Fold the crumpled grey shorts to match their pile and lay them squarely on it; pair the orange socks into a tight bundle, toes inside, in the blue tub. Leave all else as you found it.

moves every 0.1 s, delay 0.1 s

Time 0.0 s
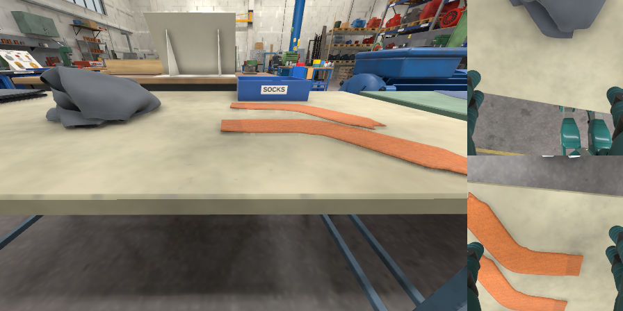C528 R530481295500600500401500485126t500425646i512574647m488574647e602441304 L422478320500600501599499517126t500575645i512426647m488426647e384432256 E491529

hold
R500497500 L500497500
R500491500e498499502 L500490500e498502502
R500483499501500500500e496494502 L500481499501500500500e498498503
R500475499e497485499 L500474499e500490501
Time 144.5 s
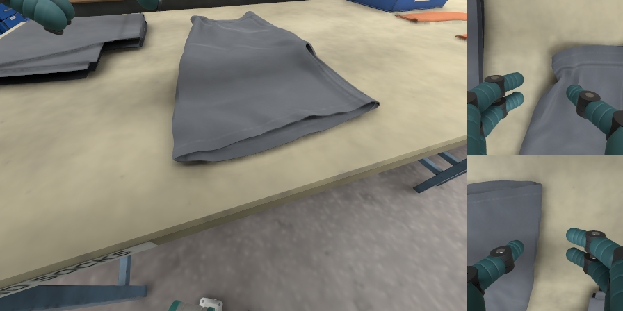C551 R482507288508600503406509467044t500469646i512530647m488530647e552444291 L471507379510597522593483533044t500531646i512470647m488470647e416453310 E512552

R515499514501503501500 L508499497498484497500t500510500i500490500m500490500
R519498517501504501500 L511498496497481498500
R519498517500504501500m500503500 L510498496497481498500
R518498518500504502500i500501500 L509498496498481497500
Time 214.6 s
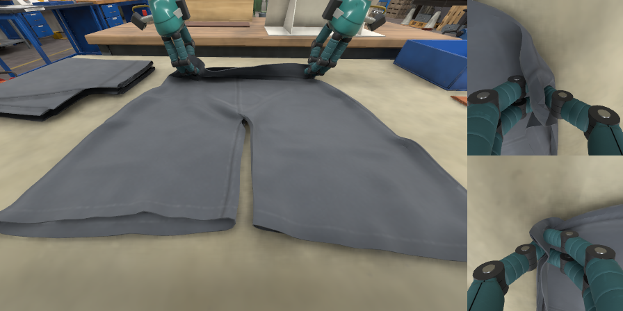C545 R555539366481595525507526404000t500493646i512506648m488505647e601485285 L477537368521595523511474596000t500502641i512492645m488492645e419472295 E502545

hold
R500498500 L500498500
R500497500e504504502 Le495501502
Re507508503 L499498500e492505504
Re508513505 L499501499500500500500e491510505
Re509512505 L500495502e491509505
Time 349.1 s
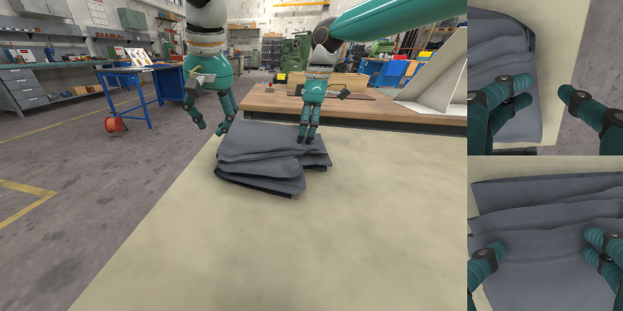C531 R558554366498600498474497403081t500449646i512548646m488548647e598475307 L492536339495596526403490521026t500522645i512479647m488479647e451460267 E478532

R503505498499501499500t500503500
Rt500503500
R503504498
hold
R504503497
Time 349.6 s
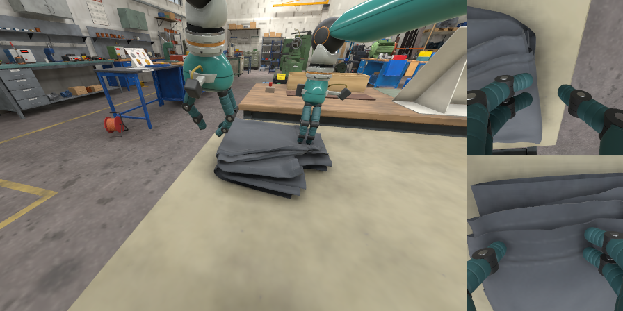C532 R558554366499600498474498403081t500450645i512548646m488548646e598475307 L492536339495596526403490521026t500522645i512479647m488479647e451460267 E478532

R505502497t500503501
R506503497
R506503497499501500500t500503501
R506503497499502500500
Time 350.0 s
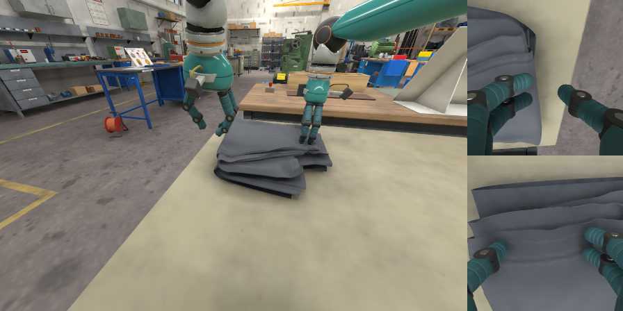C532 R559554365499600498474498404080t500451646i512549646m488548646e599474307 L492536339495596526403490521026t500522645i512479647m488479647e451460267 E478532

R507503497
R507503497i500500501
R507503497498501499500t500501500
R507503497498502499500
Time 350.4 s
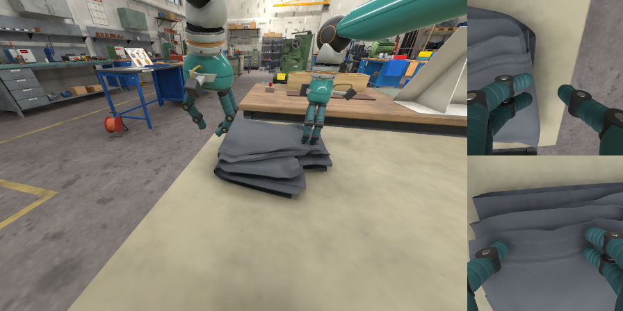C532 R560554365498600498472498404079t500453646i512549647m488548646e601474306 L492536339495596526403490521026t500522645i512479647m488479647e451459267 E478532

R507504497
R507504497t500499499i500499500
R507503497499502500500t500499500
R506503498t500499500
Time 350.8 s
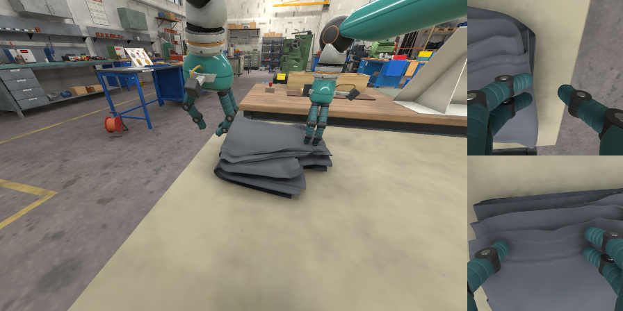C532 R562554364499600497471497404079t500452645i512549647m488548646e602474305 L492536339495596526403490521026t500522645i512479647m488479647e451459267 E478532

Rt500499500
R503503499499500499500
Rt500499500
hold
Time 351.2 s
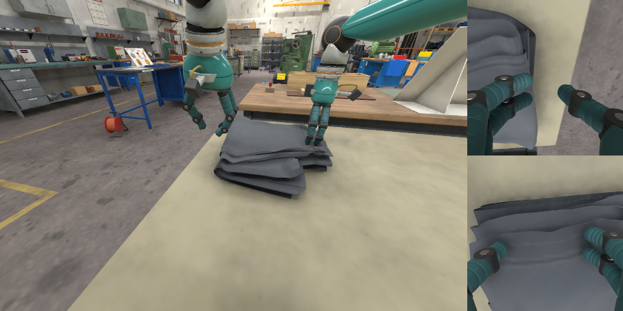C532 R563554364499600497470497405080t500452645i512549647m488548646e603474305 L492536339495596526403490521026t500522645i512479647m488479647e451460267 E478532

Rt500499500i500499499
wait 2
Rt500499500i500499500
R502502500
R501498500
R501493500t500498501
R500490501
R498486500t500499500
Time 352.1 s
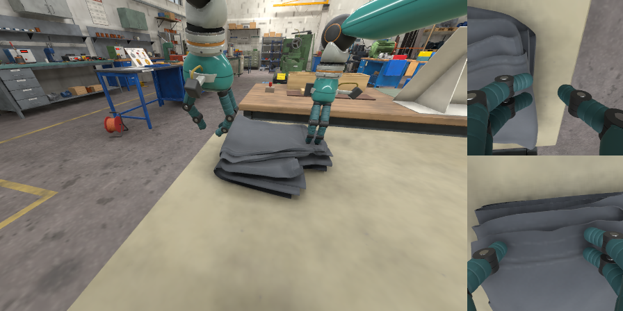C532 R563553363499600497470497405080t500450645i512548646m488548646e603473305 L492536339495596526403490521026t500522645i512479647m488479647e451459267 E478532

R497477496500499500500t500501500i500501501
R497469492501499500500i500501500e509480496
R498465490501499500500
R497465490501499499500
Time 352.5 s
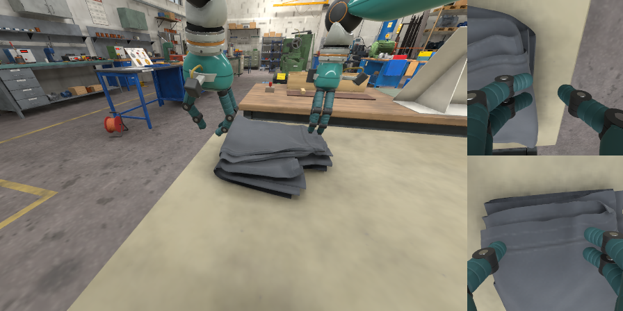C532 R562543362499600498471498404081t500450646i512548647m488548646e605468304 L492536339495596526403490521026t500522645i512479647m488479647e451459267 E478532

R497464491501499499500
R497465491
R497465490500499500500
R497468491501498500500
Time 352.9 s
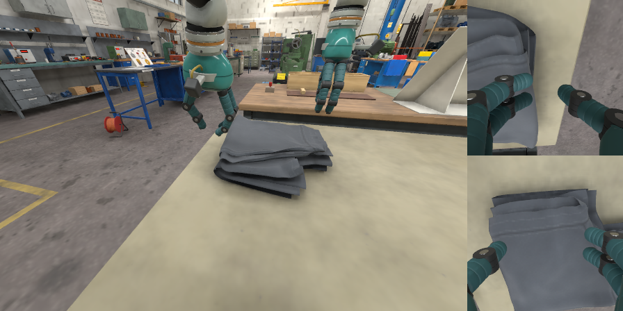C532 R561528358500600499472499404081t500450646i512548646m488548646e609460301 L492536339495596526403490521026t500522645i512479647m488479647e451459267 E478532

R498481494
R500494498
hold
hold
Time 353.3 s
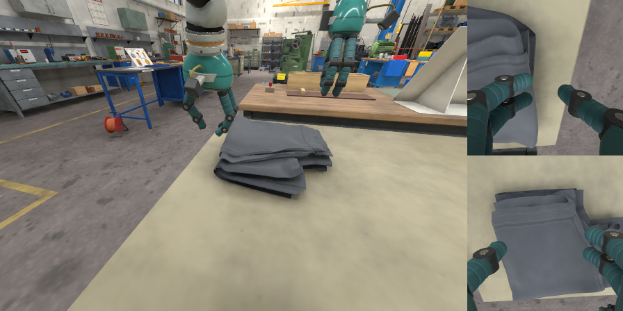C532 R560519356500600501473501404081t500450646i512548646m488548646e610457300 L492536339495596526403490521026t500522645i512479647m488479647e451459267 E478532

R487504508503496499500t500505499i500494500m500494500 L501500501
R475507516506491497500t500512499i500488500m500487500e479502513 L503501502
R470509520507489496500t500511500i500487500 L503502503
R471508520507489497500t500509500i500488500m500488500 L503501504
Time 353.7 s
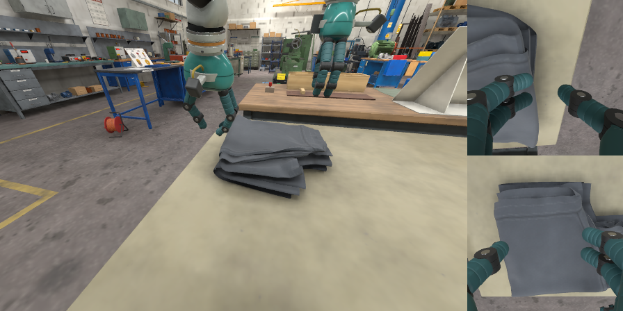C531 R555521359502600505480505402072t500455645i512544646m488544646e606457303 L492536340495596526403490521026t500522645i512479647m488479647e451460267 E478532

R472508519508489497500t500511500i500488500m500488500 L504500504
R472508519508489497500t500511500i500488500m500488500 L504501502
R472508519508489497500t500511500i500488500m500488500 L502502502
R471508520508489497500t500502500i500499500m500499500 L503501503
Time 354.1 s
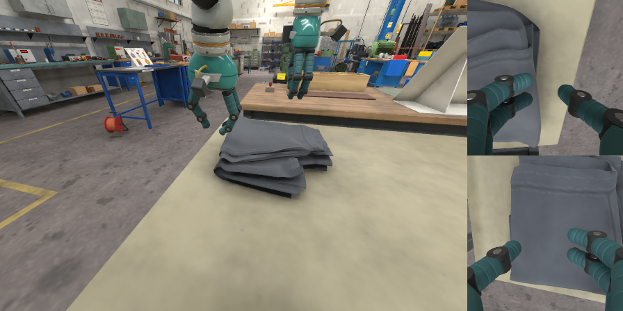C532 R543524368505599516497516401044t500468645i512529646m488529646e595460308 L494536341495597526403490521026t500522645i512479647m488479647e454461268 E478532

R471509520508489497500t500509498i500494499m500494499 L503501503
R472510519508489497500t500503500i500497500m500497500 L503502503
R474512518507489497500t500504500 L503504504
R476515517507489496500t500504500i500497500m500497500 L504505504
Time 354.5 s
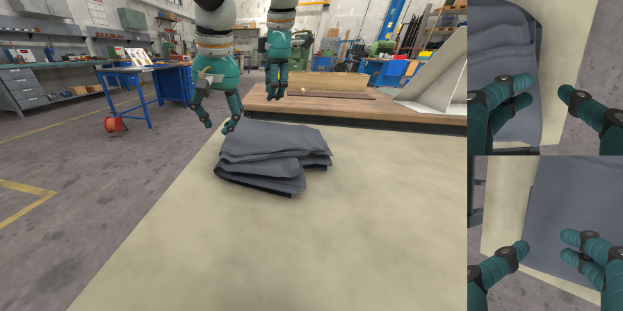C532 R530527376505596527514526405029t500476644i512523646m488522646e583463311 L495536343495597526403490521026t500522645i512479647m488479647e456462268 E478532

R477517516507489495500t500516494i500488496m500488496 L504505504
R478517516507488496500t500503500i500498500m500498500e475508502 L504506503
R478516516507488496500t500497502i500502501m500502501 L504506503
R478515516507489496500 L504506504
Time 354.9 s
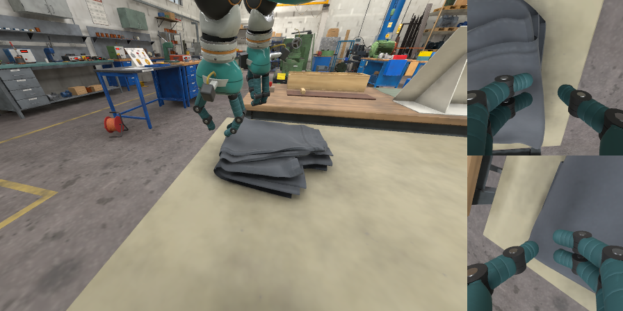C532 R520534384506593537532534411012t500486642i512515644m488515644e572468313 L497539344495597526403490521026t500522645i512479647m488479647e460465268 E478532

R478518516507489495500 L504507503
R479517516507490496500 L503506503
R486514509504494498500 L502507503
R495512503 L501509501
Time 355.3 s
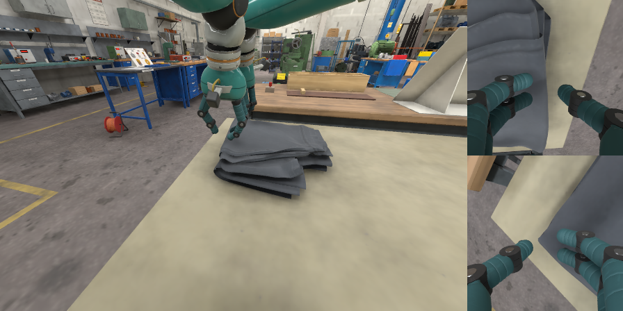C532 R511541391505588547548539421025t500478646i512520647m488520646e561473312 L498542346495597526403490521026t500522645i512479647m488479647e464469267 E478532

R499510501 L500509500
R499510500 L499509500
R498510500 L499509501
R499511500 L499510501
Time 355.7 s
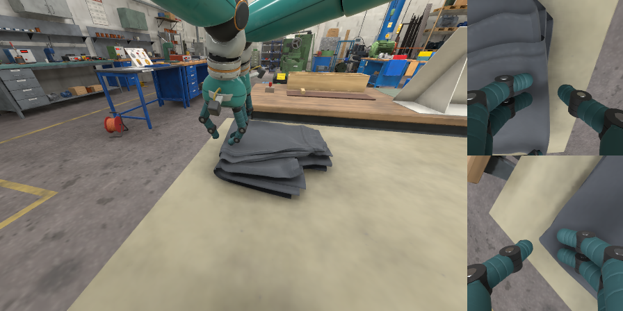C532 R509546392504588548550540423025t500478646i512520647m488520646e558477312 L498545346495597526403490521026t500522645i512479647m488479647e466472267 E478532

R499510500 L499510500
R499509500 L499509500
R499506500 L500505500
hold
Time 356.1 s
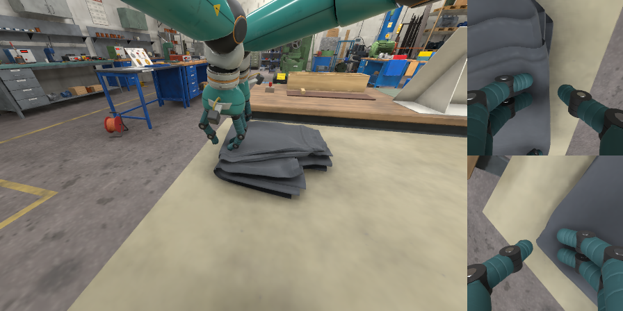C532 R509550392504588548550540423025t500478646i512520647m488520646e556479311 L498549346495596526403490521026t500522645i512479647m488479647e466474267 E478532

Rm500501500
hold
Li500499500
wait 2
R500494500 L500495500
R500488500 L499489499i500498501
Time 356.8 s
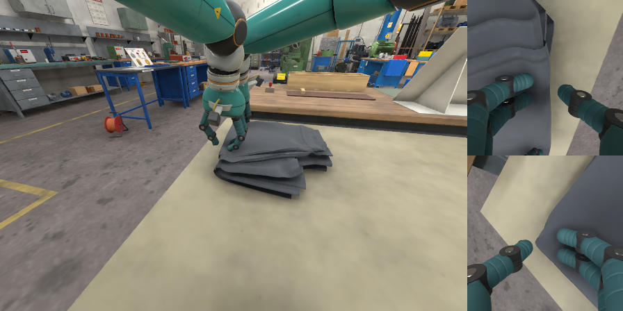C532 R509551391504588548550540423025t500478646i512520647m488520646e556480311 L498550346495597526403490521025t500522646i512480646m488479647e467475267 E478532

R500485500m500502501 L499486499
R500486499m500501501 L500486500i500499500
R500486499 L500487500i500501500
R502486497t500496500i500504500m500503500 L499487498500501500500t500504500i500497500m500496500
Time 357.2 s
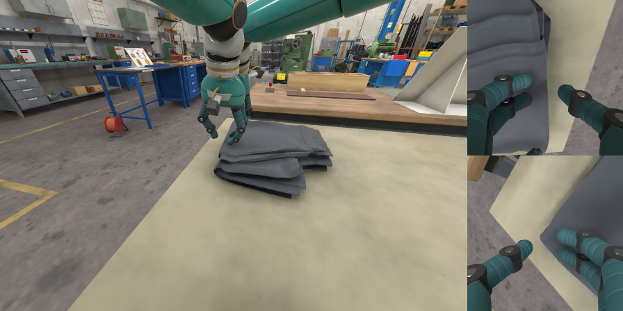C532 R509545391504588548550540423026t500478646i512520647m488522647e558477312 L498544346495596526403490521026t500522646i512478647m488479647e465471267 E478532

R511484487497505501500t500488500i500512500m500511500 L494485492498505500500t500512500i500488500m500487500
R521482477494510503500t500486500i500514500m500513500e532481503 L490483486497509500500t500514500i500486500m500486500
R526481472493512504500 L488481482496511500500
R528482471492512504500 L488482481496512501500t500505500
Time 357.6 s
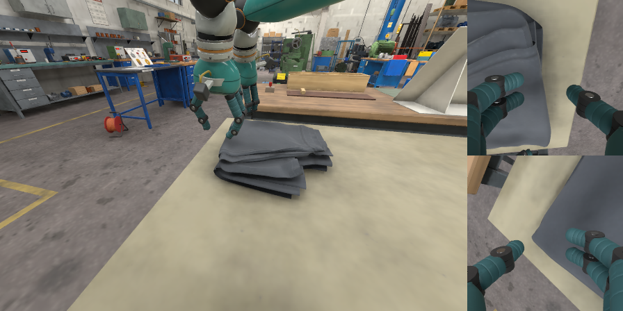C532 R514537385506590543541537417047t500467646i512531647m488532647e566471313 L495537341497597524405490530048t500533646i512468647m488468647e457464268 E478532

R528481471491512505500 L488482481496512501500
R527481471492512505500 L489482482495512501500
R528482470492512504500 L488482482495512500500
R528482470491512504500 L488482482495512500500
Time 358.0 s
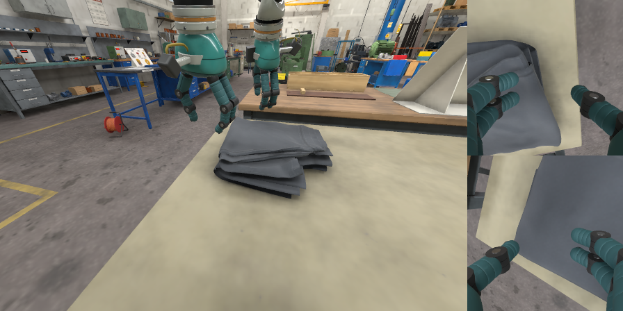C532 R526530372506594532523530407054t500464646i512535647m488535647e582464312 L490529333500598518412491547054t500536646i512465647m488465647e446456266 E478532

R528482470491513504500e531485490 L488482482496512501500
R528482471492513504500e531485488 L489482482496512501500
R528482471492512504500e531487486 L488482482495511501500
R526483473492511504500e528489485 L489483484496511501500
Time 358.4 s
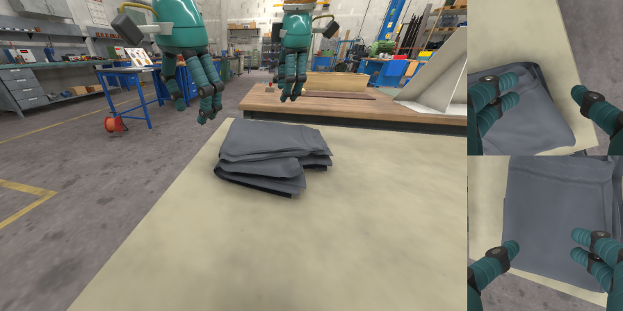C532 R538521359505598520503520402054t500464646i512535647m488535647e596458307 L485521325502599512422494562054t500536646i512465647m488465647e437450263 E478532

R516490483494507503500 L493490489497507500500
R506497494497503501500
hold
hold
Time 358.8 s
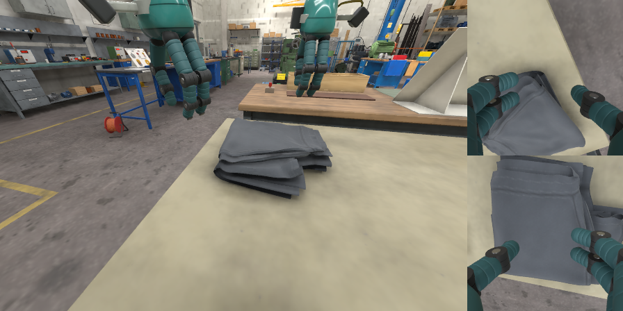C531 R544519353503599514494514401054t500464646i512535647m488535647e604455303 L483519321502600508428496569054t500536646i512465647m488465647e432448261 E478532

R500499500
hold
hold
R500500500
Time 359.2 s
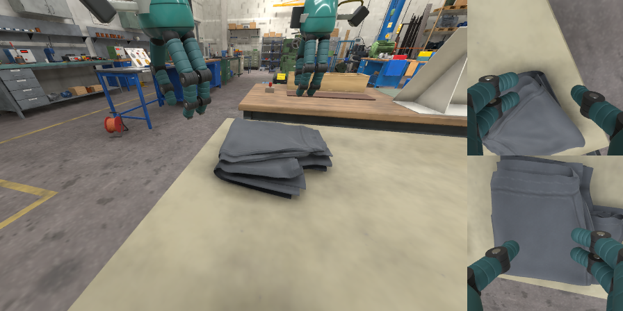C532 R544518353504599513494514401054t500464646i512535647m488535647e604455303 L483518321502600508427496569054t500536646i512465647m488465647e433448261 E478532

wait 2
R497499497500506501500t500503499i500498500m500498499 L496499498500508501500t500497500i500502500m500502500
R493499495499512501500t500508498i500494499m500493498 L491499496500516501500t500491498i500507499m500507499
R491499494499514501500t500504499i500497499m500497499 L488499495500519501500t500496499i500503499m500503499
R491499494499514501500t500509499i500493499m500493499 L487499495499518501500t500501500i500501500m500501500
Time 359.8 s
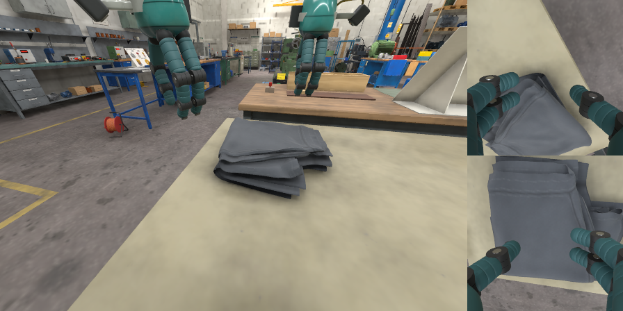C532 R543518352504599513486513402049t500467645i512533646m488533646e603455304 L481518320502600508436495576050t500533645i512466647m488467647e431448260 E478532

R492499494499514501500t500497501i500501501m500502501 L489499494499518501500
R493499494499514502500i500502501 L489499494499519500500
R493499494499514502500 L489499495500519500500t500501500
R492499494499514501500 L489499495500519501500
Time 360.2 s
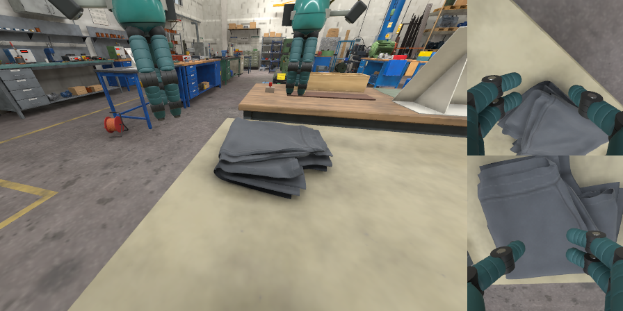C532 R539518349504599511465512407045t500469645i512531647m488531646e601455305 L476518318503600506459495591049t500534645i512468647m488468647e426449258 E478532

R492499494499514501500 L489500495499518501500
R492499494499514501500 L489500495499518501500
R493499494498514501500 L489499494499519501500
R493499494498514501500 L488498494500519501500
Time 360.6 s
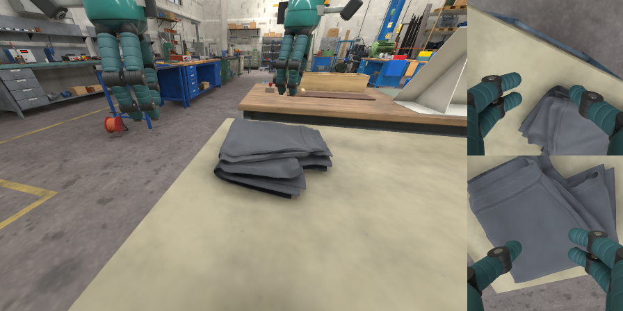C532 R536517347505600509446510416048t500466645i512532647m488532647e599456305 L471518316504600505486496599049t500534645i512467647m488468647e421449256 E478532

R492499494499514502500 L489499495500518501500
R492499494499514502500e496496501 L489499495499518501500
R493499494499514501500 L489499495499519501500
R493499494499514501500 L489499495500518501500
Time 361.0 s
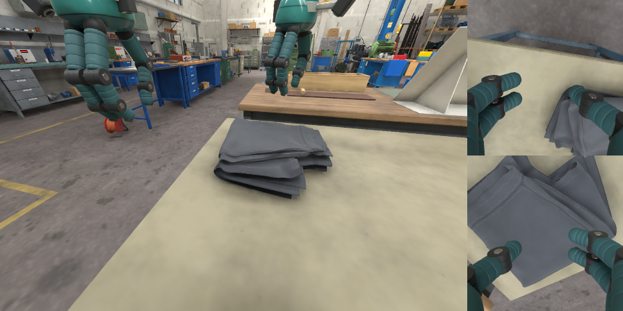C532 R533517344504600506429507429048t500466645i512532647m488532647e597455306 L467517313503600503514496599049t500534645i512467647m488468647e417450254 E478532

R492500494499514501500 L489500495500518501500
R492499494499514501500 L489499495499519501500
R493499494499514502500 L489499495499519501500
R493499494499514502500 L489499495500518501500
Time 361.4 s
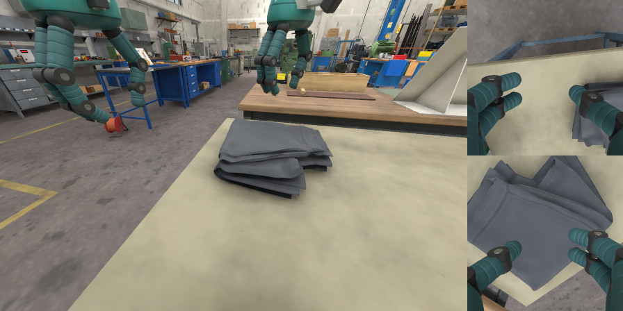C532 R530516341504600504416505446048t500466645i512532647m488532647e595455307 L462517311502600502541497591049t500534645i512467647m488468647e414450252 E478532

R493499494498514501500 L489499494500518501500
R492499494498514501500 L488499494499519501500
R492499494499514501500 L489499495499519501500
R492499494499514501500 L489499495499518501500
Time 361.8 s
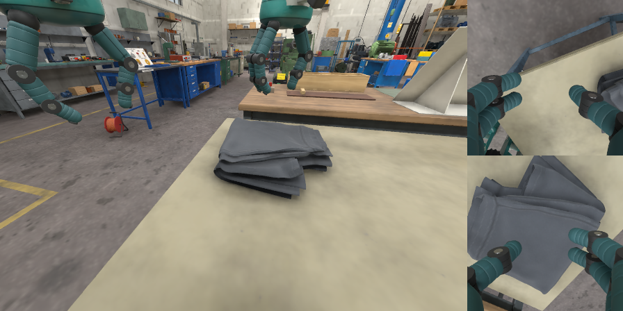C532 R527516339502600501407503465048t500466645i512532647m488532647e594455307 L457516309501600501564499577049t500534645i512467647m488468647e410451249 E478532

R492499494499514502500 L489499495500518501500
R493499495499514502500 L489499495500519500500
R492500495499514501500 L489499495500519500500
R491500495500514500500 L489500494499518500500
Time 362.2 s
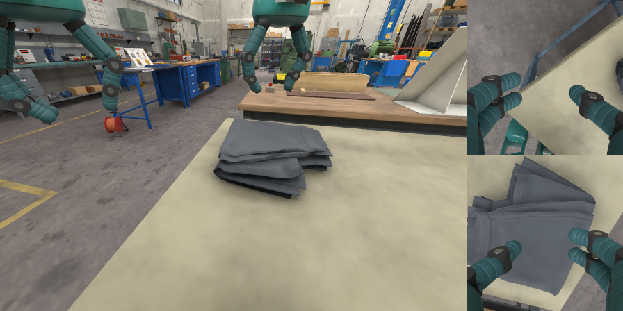C532 R523516336500600500401500485048t500466645i512532647m488532647e592455308 L452516306500600500583500556049t500534645i512467647m488468647e407451247 E478532

R492500495500514500500e494496502 L489501494500518500500e493498494
R492500495500513500500 L489500495500518500500
R492500494500513500500 L490500495500518500500
R491500495500514500500 L490500495500518500500
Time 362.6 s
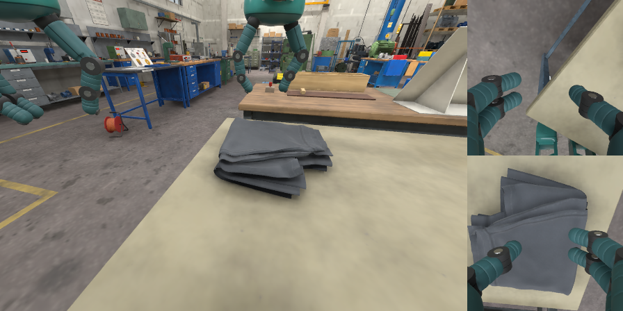C532 R520515334500600500400500506048t500466645i512532647m488532647e590454309 L447515304500600500595500531049t500534645i512467647m488468647e403451244 E478532

R491500495499514500500 L489500495500518500500
R492500495499514500500 L489500495500518500500
R492500495500513500500 L490500494500518500500
R492500495500513500500 L489500494500518500500
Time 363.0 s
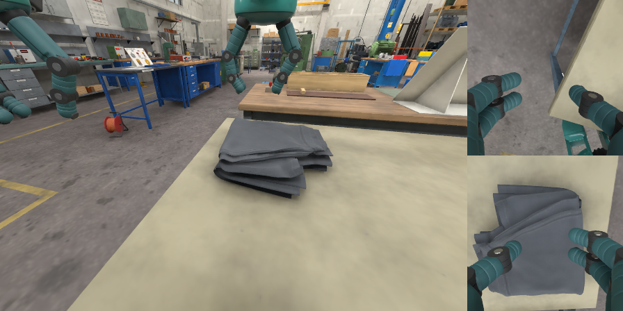C532 R516515332500600499404500526048t500466645i512532647m488532647e587454309 L443515302500600500600500504049t500534645i512467647m488468647e400451240 E478532

R492500495500514500500 L489500495500518500500
R491500495500514500500 L489500495500518500500
R491500495500514500500 L489500495500518500500
R492500496500514500500 L489500495500518500500
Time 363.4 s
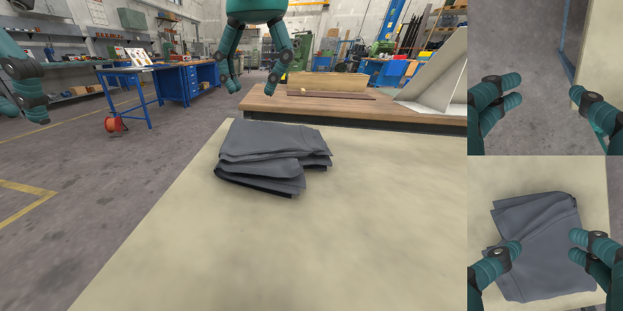C532 R512515329500600500411500545048t500466645i512532647m488532647e584454310 L438515299500600500597500477049t500534645i512467647m488468647e397452237 E478532

R492500496500513500500e494496501 L489500495500518500500
R491500495500513500500e493496501 L490500495500518500500
R491500494500514500500e493498501 L489500495499518500500
R491499495500514500500e493498500 L489499495500519500500
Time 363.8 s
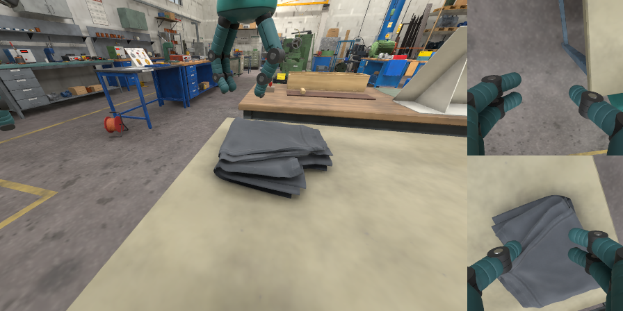C532 R509515327500600500422500562048t500466645i512532647m488532647e581452311 L434515297500600500588500452049t500534645i512467647m488468647e394453233 E478532

R492500495499514500500 L489500494500518500500
R491500495499513501500 L489500494500518500500
R491501495500513500500 L490501495500518500500
R492500495500514500500 L490500495500518500500
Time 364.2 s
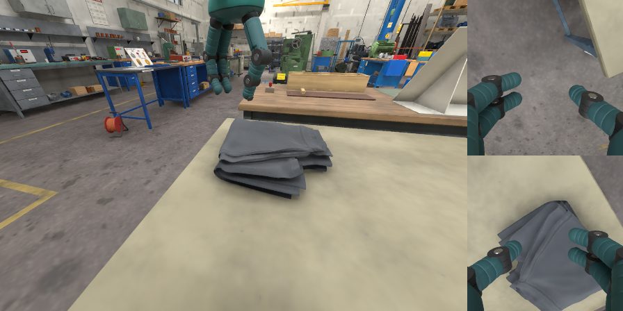C532 R505516325500600499436500577048t500466645i512532647m488532647e578452311 L429516295500600500571500430049t500534645i512467647m488468647e391453230 E478532

R492500495500514500500 L489500495500518500500
R491500495500514500500 L489500494500518500500
R491500495500514500500 L489500494500518500500
R492500495500513500500 L490500495499517500500
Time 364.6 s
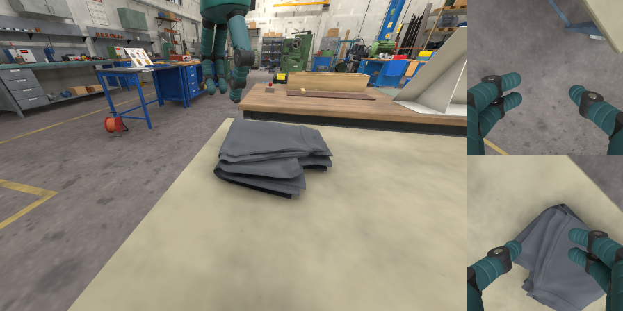C532 R501515323500600500454500589048t500466645i512532647m488532647e575452311 L424516292500600500550500413049t500534645i512467647m488468647e389454226 E478532

R495500497500508500500 L494500497499511500500
L498500499500504500500
hold
hold
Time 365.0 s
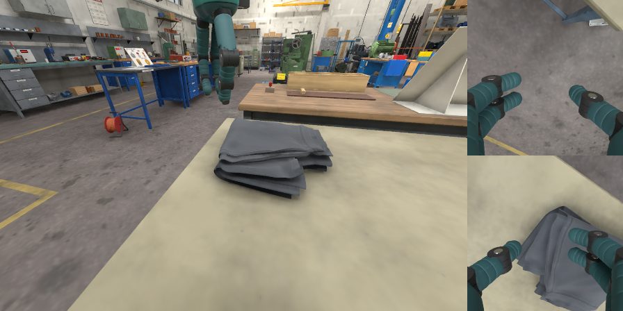C532 R499515322500600500465500594048t500466645i512532647m488532647e573452311 L422516291500600500535500406049t500534645i512467647m488468647e388454224 E478532

hold
hold
R500501500
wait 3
B498499496
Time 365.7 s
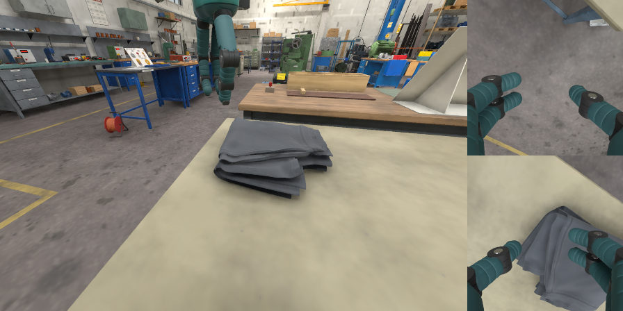C532 R499516322500600500465500594048t500466645i512532647m488532647e573452311 L422516291500600500535500406049t500534645i512467647m488468647e388454224 E478532

B490497485
B480494470
B470490455
R503498498 B462488443
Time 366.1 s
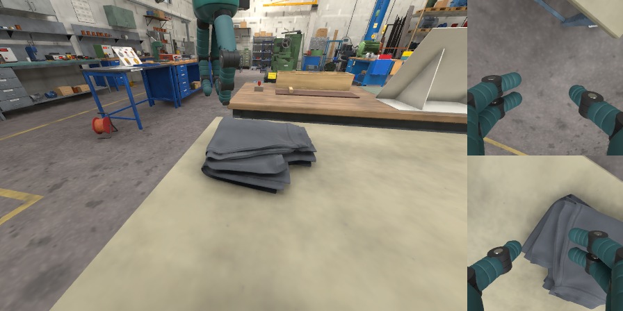C532 R499516322500600500465500594048t500466645i512532647m488532647e571452313 L422516291500600500535500406049t500534645i512467647m488468647e387454223 E478532

B456487434
B453487430
B453487430
B454487432
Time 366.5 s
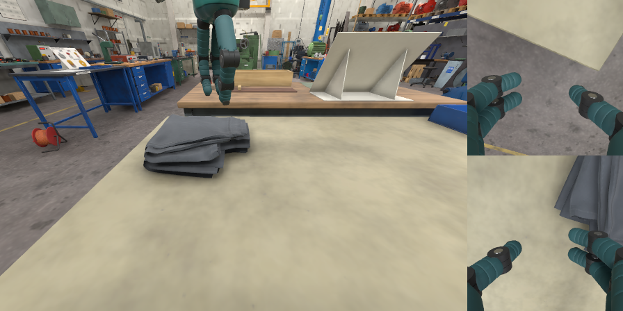C532 R499516322500600500465500594048t500466645i512532647m488532647e568452315 L422516291500600500535500406049t500534645i512467647m488468647e385454222 E478532

B460488440
B468490451
B477493464
B487496479
